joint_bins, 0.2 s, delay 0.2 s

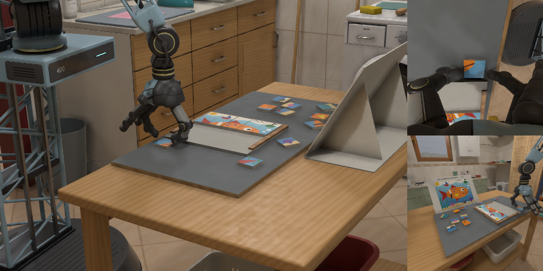R joints 43 39 39 129 -51 31 -134, 532 -82 33, -4 1 -100, -98 17 4, 47, tips 0 -36 158, 30 125 157, 0 34 160, -30 124 157. Torso joints 493. Camera 1407 -1544 667, -43 83 -35, 89 45 -3

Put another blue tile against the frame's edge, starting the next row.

125 130 125 128 125 125 131 79 128 128 128 128 128 128 128 128 128 128 128 128 128
